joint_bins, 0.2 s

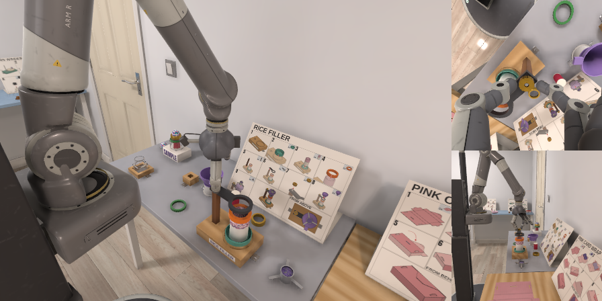R joints 22 9 -5 138 -9 39 -71, 371 -155 207, 0 0 -100, 84 55 0, 33, tips 0 -29 175, 30 124 157, 0 27 178, -30 124 158. Torso joints 808. Camera -120 -501 654, 73 47 -49, 56 -83 3

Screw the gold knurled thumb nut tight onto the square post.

138 128 138 128 126 128 52 55 128 128 128 128 128 128 128 128 128 128 128 128 128
